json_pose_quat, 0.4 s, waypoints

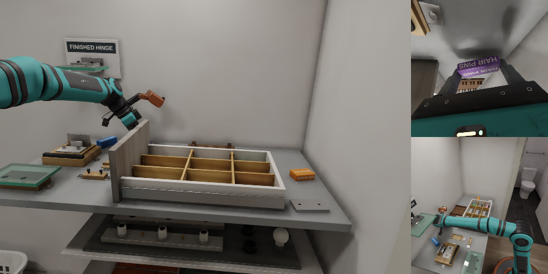R 817 -109 49, 24 -48 -84, 89 45 0, 85. Base. Camera -139 -471 398, 94 11 -32, 13 -99 3
{"arm": {"position": [0.817, -0.109, 0.049], "rotation": [0.238, 0.503, 0.818, -0.148], "gripper": 0.085}, "base": [0.000, 0.000, 0.000]}

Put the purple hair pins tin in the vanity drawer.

{"arm": {"position": [0.796, -0.204, 0.182], "rotation": [0.267, 0.281, 0.918, -0.081], "gripper": 0.083}}
